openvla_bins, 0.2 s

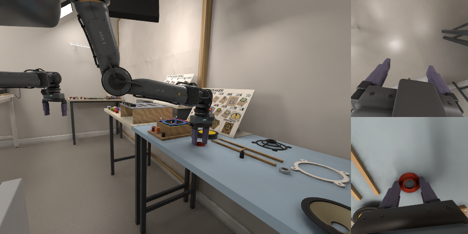R 113 114 745, -5 98 18, -89 4 -45, 48. L -720 -21 958, -4 98 18, 100 4 0, 94. Camera 1055, 4 -98 -18

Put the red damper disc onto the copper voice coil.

128 128 128 128 128 128 23 128 128 128 128 128 128 255
